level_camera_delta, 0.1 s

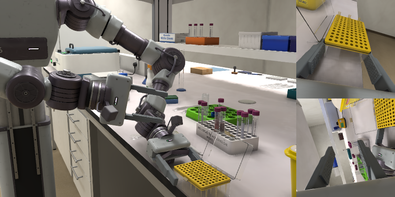R 33 179 672, 96 22 16, -21 97 -12, 52. L 101 351 667, 43 31 -85, -89 0 -45, 82. Camera 1269, 0 23 97, 100 1 0

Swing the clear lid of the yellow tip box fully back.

R500500500 L500500500500500500510
